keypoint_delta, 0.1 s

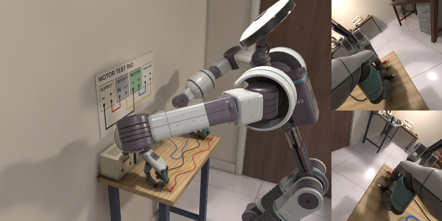R 197 926 1741, 0 100 0, 91 0 -41, 7, tips 24 39 133, 27 77 135, 8 54 91. L -44 927 1269, 1 100 -1, -91 1 42, 4, tips 25 -41 132, 27 -76 134, 9 -54 88. Base. Camera 931, 0 40 92, 100 0 0

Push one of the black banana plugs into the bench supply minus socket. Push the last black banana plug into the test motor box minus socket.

R492504503496500501504500498t500498501i500502501m500500502 L494504503494499502504499498t500504501i500496501m500500504 B500500500
